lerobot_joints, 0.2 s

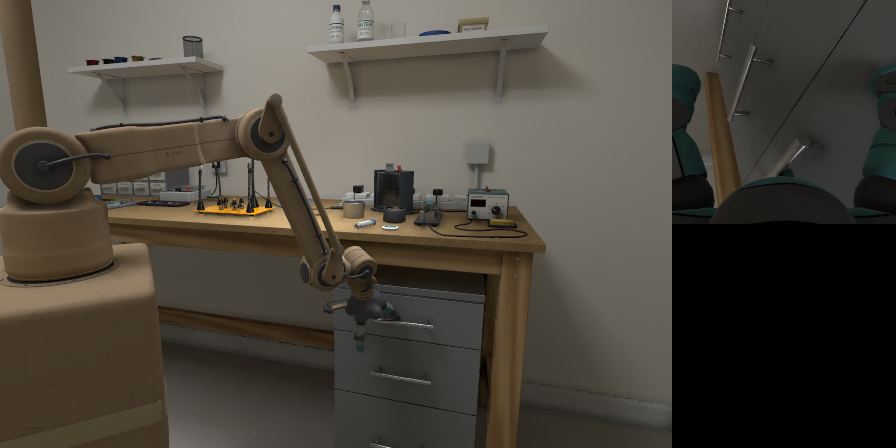R joints -2 82 156 16 70 -41, 696 83 562, 32 28 -91, 69 58 43, 133, tips 0 -76 119, 67 39 119, -68 39 119. Torso joints 19. Camera 151 -798 1039, 44 88 -19, 89 -45 0
{"j1.pos": -2.2, "j2.pos": 81.6, "j3.pos": 156.3, "j4.pos": 16.2, "j5.pos": 70.4, "j6.pos": -40.6, "grip.pos": 100, "thumb_x.pos": 0.0, "thumb_y.pos": -76.0, "thumb_z.pos": 119.5, "index_x.pos": 67.0, "index_y.pos": 38.7, "index_z.pos": 119.0, "middle_x.pos": -68.2, "middle_y.pos": 39.4, "middle_z.pos": 118.7, "t1.pos": 18.9}

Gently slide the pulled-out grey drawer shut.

{"j1.pos": -2.6, "j2.pos": 81.9, "j3.pos": 155.7, "j4.pos": 15.7, "j5.pos": 70.1, "j6.pos": -39.2, "grip.pos": 100, "thumb_x.pos": 0.0, "thumb_y.pos": -75.9, "thumb_z.pos": 119.9, "index_x.pos": 67.3, "index_y.pos": 39.1, "index_z.pos": 118.6, "middle_x.pos": -66.1, "middle_y.pos": 38.1, "middle_z.pos": 119.4, "t1.pos": 18.9}
